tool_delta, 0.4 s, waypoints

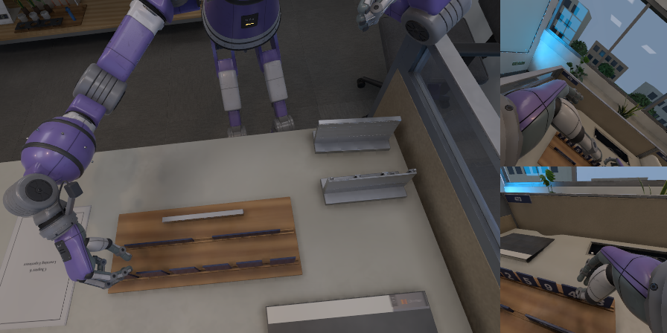R -310 613 103, 53 85 4, 7 0 -100, 10, tips 15 34 123, 24 59 124, 6 60 124, -10 40 65. L 92 224 385, -75 34 -57, -62 -7 78, 96, tips 15 12 123, 21 -106 124, 4 -106 125, -13 -107 122. Base. Camera 729, -6 88 47, 100 7 0

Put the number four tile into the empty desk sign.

R493504514500499500507t500497501i500504501m500503501r500500501 L500500500500500500500 B500500500
